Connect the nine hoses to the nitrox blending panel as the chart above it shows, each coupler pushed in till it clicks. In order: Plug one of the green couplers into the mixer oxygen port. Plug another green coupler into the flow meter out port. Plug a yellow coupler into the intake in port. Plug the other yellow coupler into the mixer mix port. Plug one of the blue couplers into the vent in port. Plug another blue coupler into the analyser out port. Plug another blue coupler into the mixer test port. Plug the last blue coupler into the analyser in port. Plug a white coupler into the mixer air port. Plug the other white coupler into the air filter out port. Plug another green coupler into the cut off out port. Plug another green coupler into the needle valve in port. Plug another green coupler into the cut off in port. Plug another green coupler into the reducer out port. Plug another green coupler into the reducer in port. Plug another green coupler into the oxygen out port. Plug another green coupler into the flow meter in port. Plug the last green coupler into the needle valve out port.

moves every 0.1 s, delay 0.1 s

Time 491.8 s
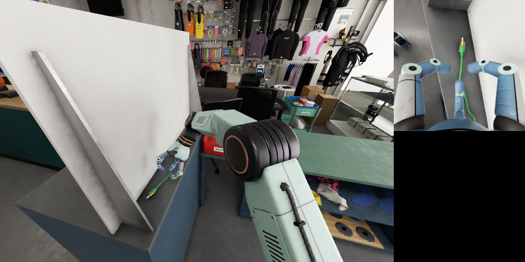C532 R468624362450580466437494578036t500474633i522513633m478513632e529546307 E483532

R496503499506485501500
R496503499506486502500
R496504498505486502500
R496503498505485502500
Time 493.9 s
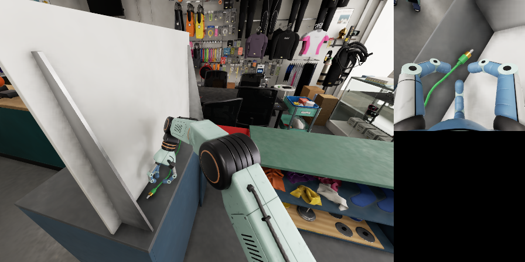C532 R458633357469585457405473516036t500474633i522513633m478513632e517557311 E483532

R494518491
R497516495
R499513497
R499507499
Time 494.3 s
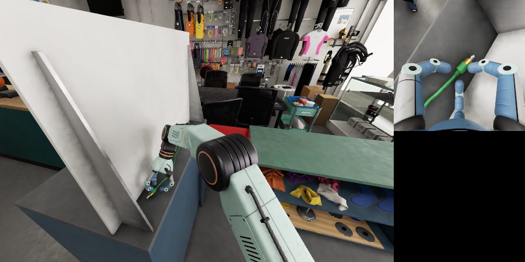C532 R455641353469585457405473516036t500474633i522513633m478513632e516557311 E483532

hold
hold
Rt500506500i496498500m504498500
hold
Ri496497500m504498500
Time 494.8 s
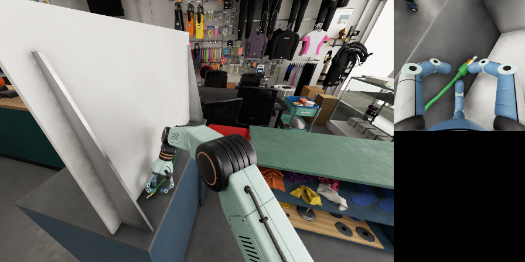C532 R455642353469585457405474516031t500478632i521512633m479512632e516557311 E483532

R500501500t500503500i498499500m504497500
Ri500501500m504497500
Rt500503500i500501500m504497500
Rt500503500m504498500
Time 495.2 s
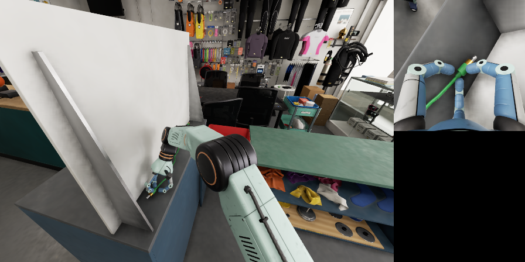C532 R455642353469585457405473516024t500482632i520512633m484509632e516558311 E483532

Rt500503500m504498500
Rt500503500m500501500
Rt500504500m499501500
hold
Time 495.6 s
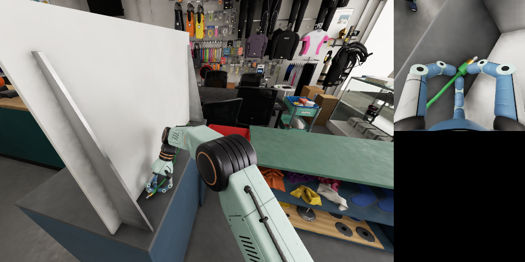C532 R455642353469585457405473516020t500485632i520512633m487508633e516558311 E483532

Rt500504500
Rt500504500i500499500
Rt500504500
Rt500502500
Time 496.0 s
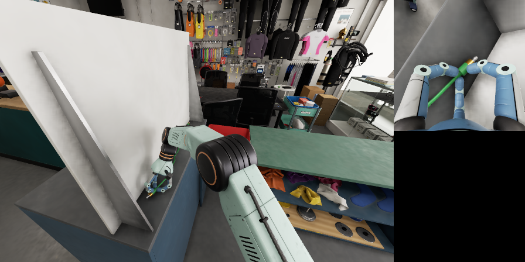C532 R455642353469585457405473516018t500490632i520512633m485509633e516557311 E483532

Rt500502498i495497498m506496497
Rt500502498
Ri495497498
hold
